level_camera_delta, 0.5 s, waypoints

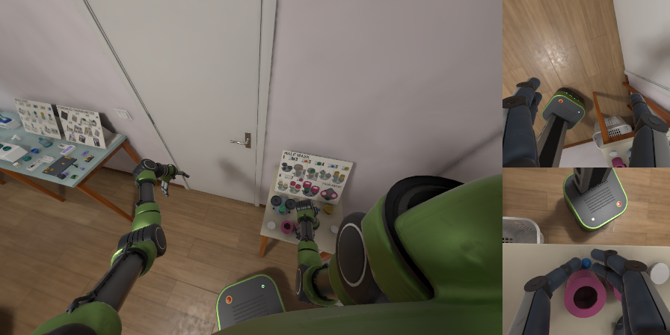R 285 979 277, -20 94 -28, -98 -17 14, 13, tips 0 -16 145, 12 15 146, -12 15 146. L -419 802 508, -1 100 4, 63 -3 78, 126, tips 0 75 145, 12 -74 147, -12 -74 147. Base. Camera 1833, 0 79 62, 100 0 0

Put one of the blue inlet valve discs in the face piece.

R499535509500500500501t500500500i500500500m500500500 L500500500 B500500500
